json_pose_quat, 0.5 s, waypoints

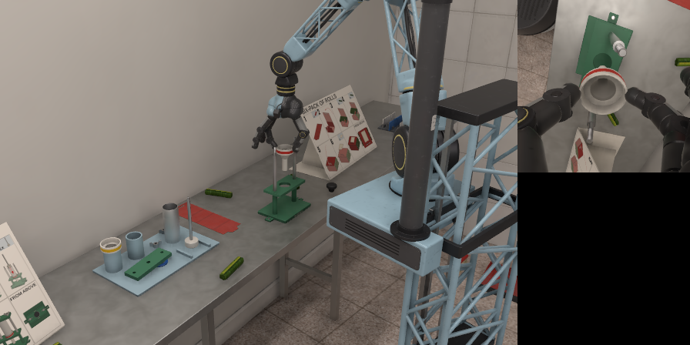R 596 -2 1029, 1 1 -100, 89 46 1, 52, tips 0 -39 176, 30 95 176, 0 36 178, -30 95 176. Base. Camera -696 1162 1729, 70 -57 -42, -64 -77 -1
{"arm": {"position": [0.596, -0.002, 1.029], "rotation": [0.001, -0.520, -0.854, -0.008], "gripper": 0.052, "thumb": [0.000, -0.039, 0.176], "index": [0.030, 0.095, 0.176], "middle": [0.000, 0.036, 0.178], "ring": [-0.030, 0.095, 0.176]}, "base": [0.000, 0.000, 0.000]}

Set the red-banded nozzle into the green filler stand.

{"arm": {"position": [0.597, -0.003, 0.939], "rotation": [0.000, -0.520, -0.854, -0.008], "gripper": 0.037, "thumb": [0.000, -0.025, 0.173], "middle": [0.000, 0.015, 0.172]}}
